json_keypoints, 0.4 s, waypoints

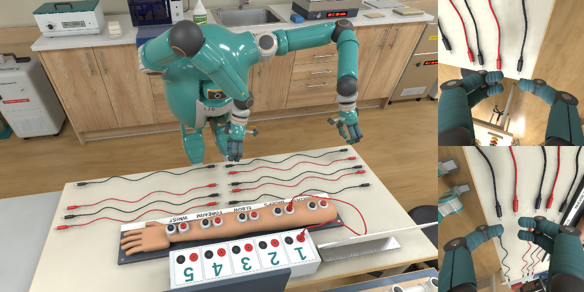R 378 -39 65, 18 -26 -95, 96 -17 23, 21, tips 0 -20 130, 12 19 131, -12 18 130. L 460 448 68, 26 17 -95, -96 16 -23, 21, tips 0 19 129, 12 -19 131, -12 -19 131. Base. Camera 1050 -325 780, -70 25 -67, 35 94 -1
{"right": {"points": [356.3, -7.1, 179.0, 358.4, -35.1, 60.6, 397.6, -41.9, 70.0], "thumb": [0.0, -19.8, 129.7], "index": [11.5, 18.6, 130.7], "middle": [-11.5, 17.8, 130.1]}, "left": {"points": [429.0, 427.8, 182.5, 440.0, 451.5, 63.5, 479.7, 444.9, 73.1], "thumb": [0.0, 19.5, 129.2], "index": [11.5, -19.1, 130.5], "middle": [-11.5, -18.9, 130.5]}, "base": [0.0, 0.0, 0.000]}

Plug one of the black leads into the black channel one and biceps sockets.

{"right": {"points": [345.6, 0.2, 118.4, 346.7, -28.0, 0.0, 386.0, -34.8, 9.0], "thumb": [0.0, -20.0, 129.5], "index": [11.5, 19.1, 131.3], "middle": [-11.5, 17.4, 130.1]}, "left": {"points": [423.3, 427.3, 117.7, 434.2, 452.6, -1.0, 473.8, 445.0, 8.3], "thumb": [0.0, 19.4, 129.2], "index": [11.5, -18.9, 130.4], "middle": [-11.5, -19.4, 130.6]}, "base": [-0.2, -0.1, 0.000]}
